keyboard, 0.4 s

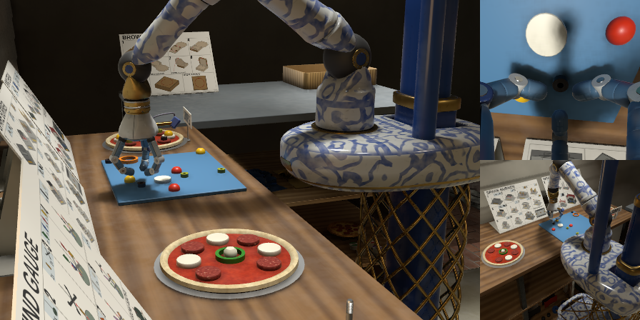R -237 418 1358, 0 100 1, -9 1 -100, 30, tips 0 -23 132, 20 11 132, -20 11 132. Base. Camera 459, 0 27 96, 100 1 0

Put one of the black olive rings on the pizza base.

> d1 f25 s1
